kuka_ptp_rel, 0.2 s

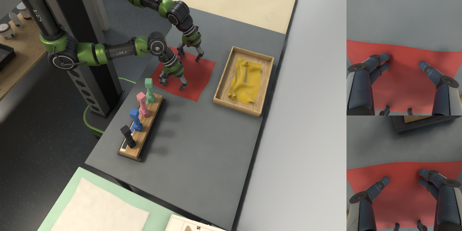R joints -31 -9 105 -22 -64 -143, 426 -55 -1, -2 0 -100, -100 2 2, 62, tips 0 -40 146, 12 39 147, -12 39 147. L joints -15 -13 109 -10 -57 -164, 434 140 -3, -1 0 -100, 100 -3 -1, 61, tips 0 40 146, 12 -39 147, -12 -39 147. Torso joints 677. Base. Camera 670 -625 841, -19 44 -88, 92 39 0

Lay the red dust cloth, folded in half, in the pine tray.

R: PTP_REL {A1 -0.03, A2 -0.03, A3 -0.13, A4 -0.05, A5 0.14, A6 0.09}
R: GRIP(61.9)
L: GRIP(62.3)
